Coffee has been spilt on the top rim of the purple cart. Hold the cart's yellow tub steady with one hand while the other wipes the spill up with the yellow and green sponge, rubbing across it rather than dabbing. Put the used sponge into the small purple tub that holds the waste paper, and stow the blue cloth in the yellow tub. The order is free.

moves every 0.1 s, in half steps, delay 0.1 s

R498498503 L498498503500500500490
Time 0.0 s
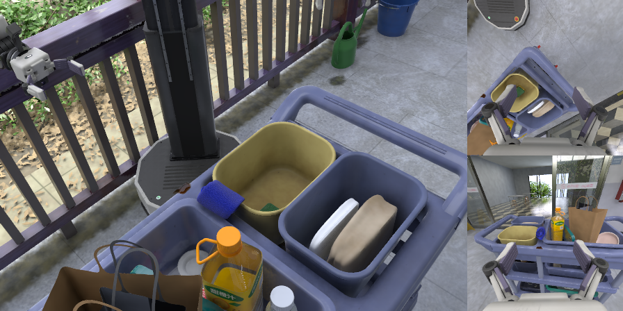C545 R403633443582507444443499417096e349553490 L560619488500600500600500504096e573539562

L496500500500498500500
L493504496501494503500
L489510488501484506500
L482518480502476508500
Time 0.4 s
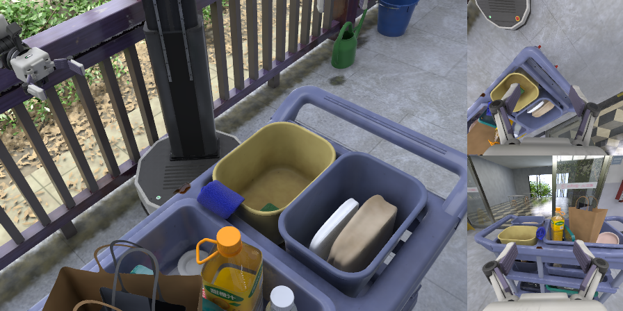C545 R403633443582507444443499418096e349553490 L559619487498600500600501506086e572538560

R497500501 L477524469503468511500
L473528464502464513500
L470530460500460514500
L469532462502460515500
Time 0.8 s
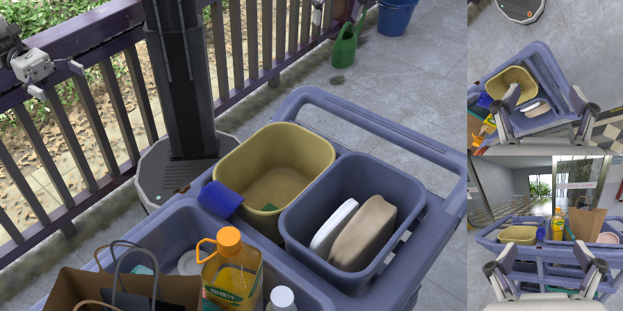C545 R403633443582507444443500418096e349553490 L555625480491600501596508528086e568536552

L470530460502458515500
L472530462502458515500
L470530460500460514500
L470532460500460514500
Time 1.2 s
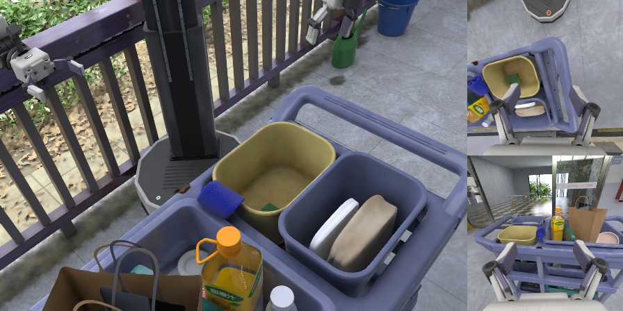C545 R403633443582507444443499418096e349553490 L550631472481598500583516553086e563536541

L470532460502460515500
L472530462502458515500
L472530462502458515500
L470532460502458515500
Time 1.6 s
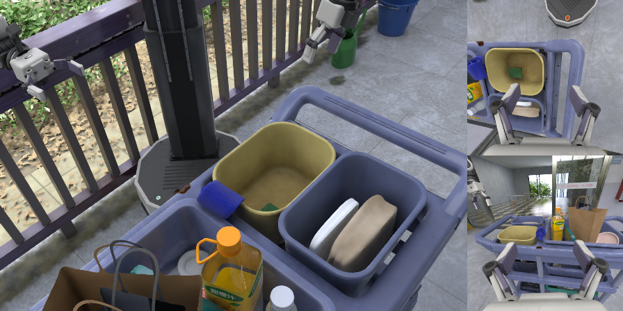C545 R402633443582507444443500418096e349553490 L545637464473596496565521573086e559538531

L470532460502460515500
L471530459500460514500
L473530460500460514500
L473530460502458515500
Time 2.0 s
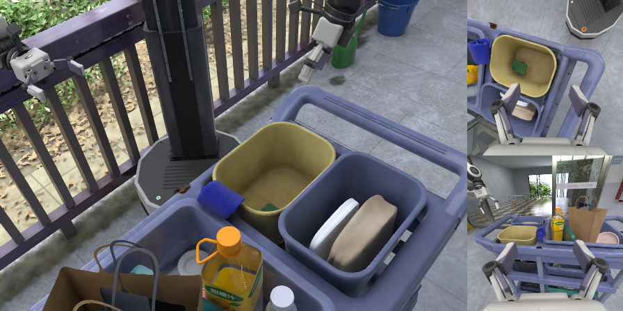C545 R402633443582507444443500418096e349553490 L540644456466593490541525588086e555541523

L472530462502458515500
L473530460502458515500
L471530459500458514500
L473530460500458514500
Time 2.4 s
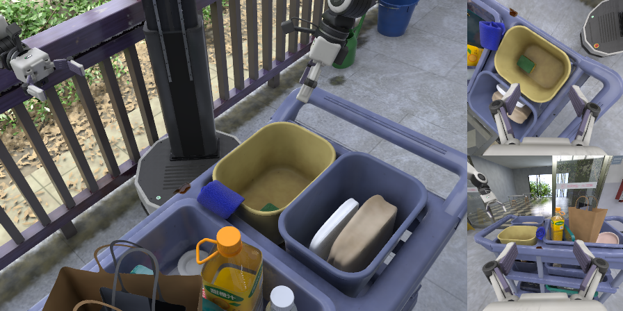C545 R402633443582507444443499418096e349553490 L535650448460590482513525596086e551545515

L473530460502460515500
L473530460502460515500
L471530459502460515500
L471530459500458514500
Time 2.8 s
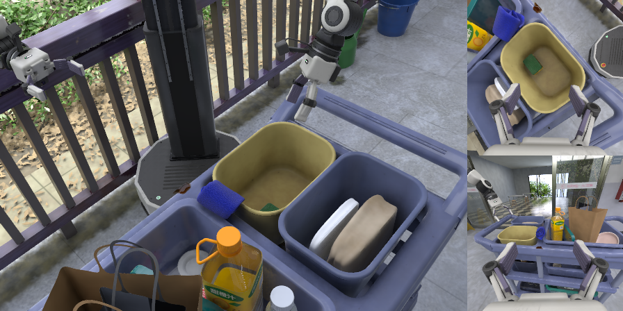C545 R402633443582507444443499418096e349553490 L530657439458587473485523596086e546550508

L473530460500458514500
L475530461502458515500
L473528460502458515500
L473528460502458515500
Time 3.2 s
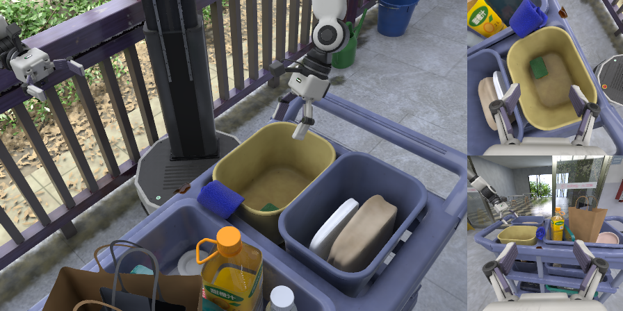C545 R402633443582507444443500418096e349553490 L525663431459583464458518589086e541556502

L473530460500460514500
L474530458502458515500
L475528461502460513500
L477526465502464513500
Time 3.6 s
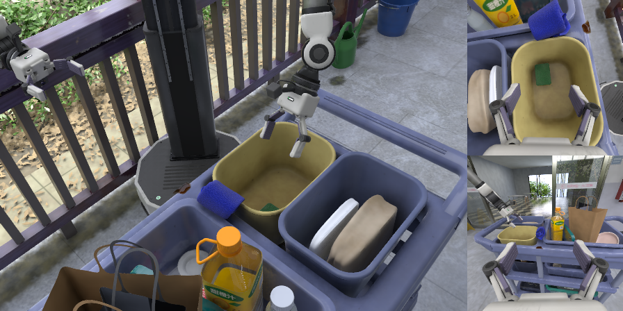C545 R402633443582507444443500418096e349553490 L520669423462581455434510574086e534561495

L482520472501470510500
L487512480500478507500
L492504490500488504500
hold
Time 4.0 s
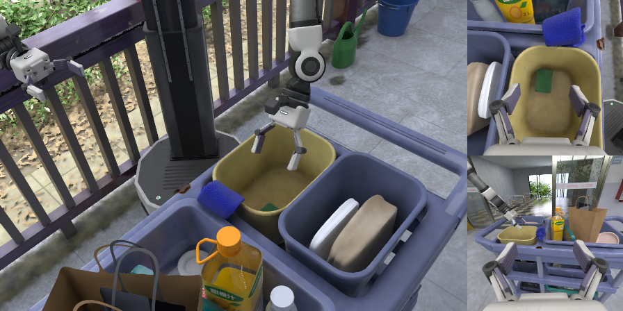C545 R402633443582507444443500418096e348553490 L517673417466579450421505562086e528566491

hold
hold
hold
hold
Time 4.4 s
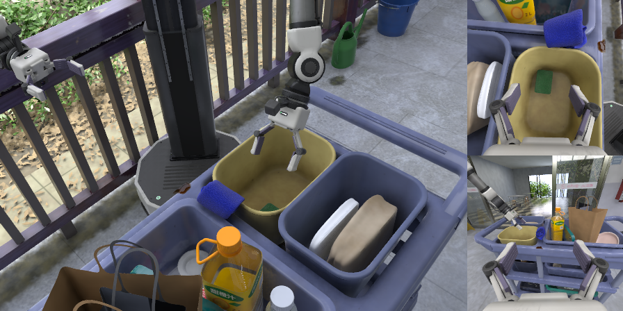C545 R402633443582507444443500418096e348553490 L517673417466579449421505561086e528566491

L499498506
hold
hold
hold
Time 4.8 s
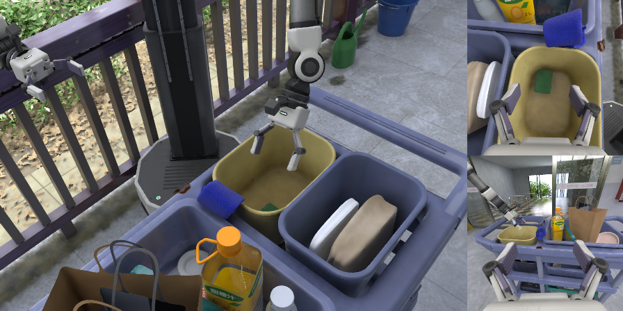C545 R402633443582507444443500418096e348553490 L517673418466579449421505561086e528566491

L499508502
L498524499
L498552496
L498574492
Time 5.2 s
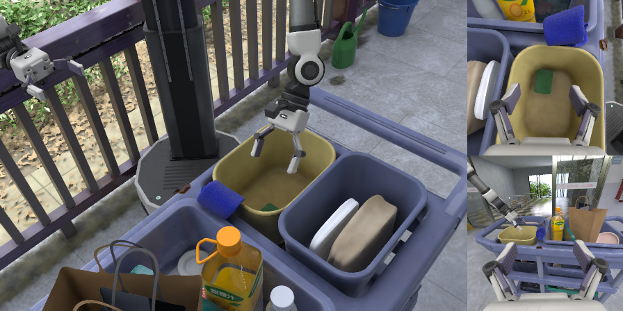C545 R402633443582507444443500418096e348553490 L517677417466579449421505561086e528568491

L497596489
L497608486497498501500
L498612487
L498606487
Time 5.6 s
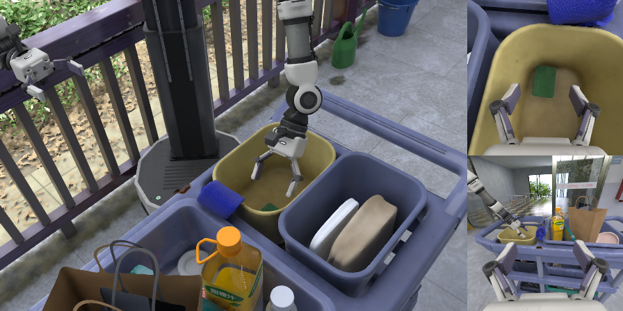C545 R402633443582507444443500418096e349553490 L516695414465579449421505561086e525584486

L498590492498498499500
L496572495
L498552496
L497540498
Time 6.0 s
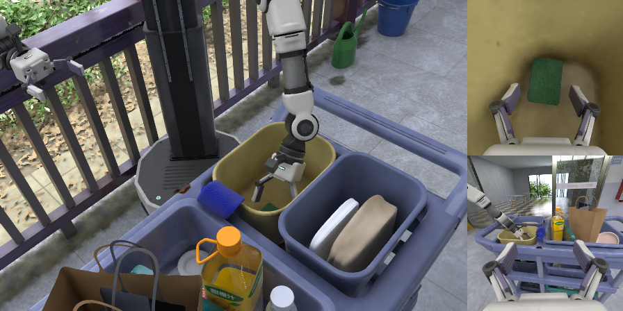C545 R402633443582507444443500418096e348553490 L516712412466579449420505560086e522604486

L498526499
L499516502
hold
L500500504
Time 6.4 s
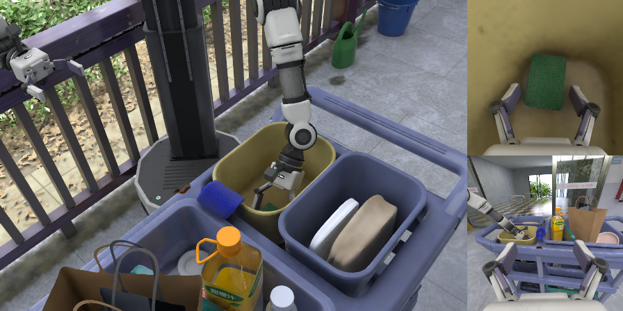C545 R402633443582507444443500418096e348553490 L516717411466579448420505560086e520612487

hold
hold
hold
R499498502500500500488 L500498504500500500460
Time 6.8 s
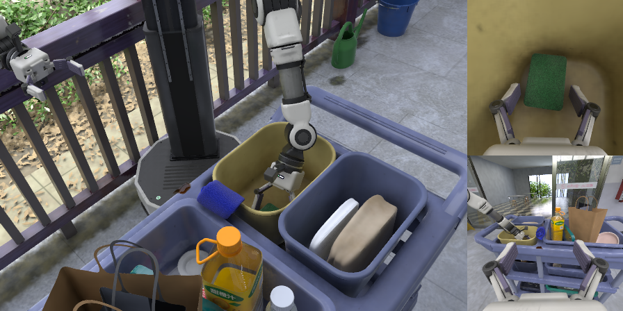C545 R402633443582507444443500418096e348553490 L516717411466579448420505560086e520613487

L500498504500500500460
L500498504500500500460
L498496503500500500474
hold
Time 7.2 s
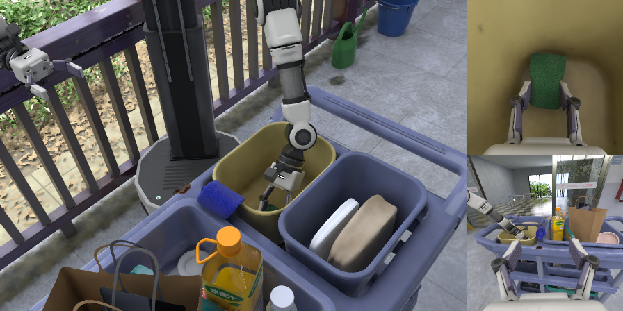C545 R402633443582507444443500417084e348553490 L516717411466579448420505560046e520613487

hold
hold
R501498503 L500500504
hold
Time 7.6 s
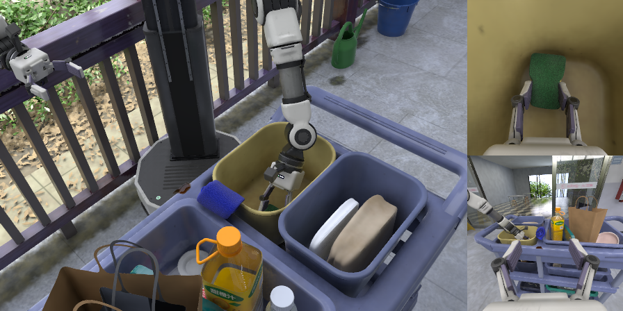C545 R402633443582507444443500418084e348553490 L516717411466579448420505560046e520613487

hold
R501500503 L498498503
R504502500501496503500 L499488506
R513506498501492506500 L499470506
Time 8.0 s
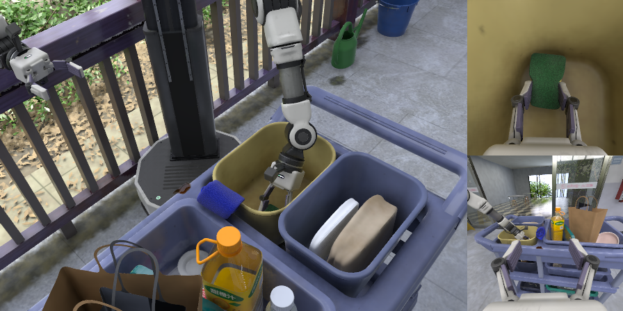C545 R402633443582507444444500417084e348553490 L516717411466579448420505560046e520612487

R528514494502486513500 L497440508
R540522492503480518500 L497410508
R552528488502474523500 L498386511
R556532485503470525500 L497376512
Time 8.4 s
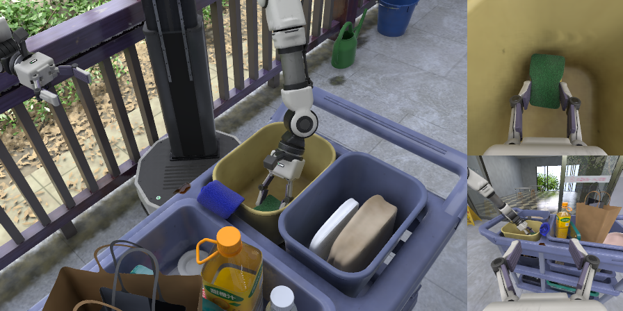C545 R408637441587515453453496412084e354552489 L516705412467579448420505560050e522601485

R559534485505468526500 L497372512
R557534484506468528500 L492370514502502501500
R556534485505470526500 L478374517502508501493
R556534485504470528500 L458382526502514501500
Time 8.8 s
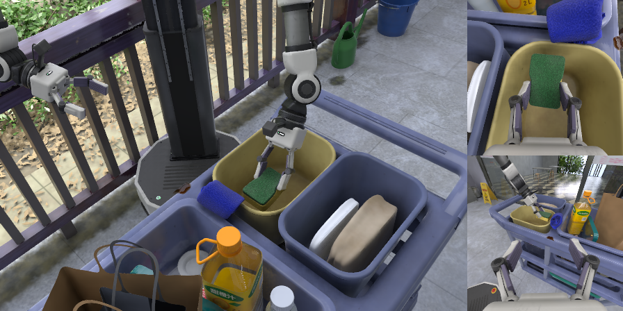C545 R419644438591532473473493404084e366554486 L515681413466579448420505560051e524577487

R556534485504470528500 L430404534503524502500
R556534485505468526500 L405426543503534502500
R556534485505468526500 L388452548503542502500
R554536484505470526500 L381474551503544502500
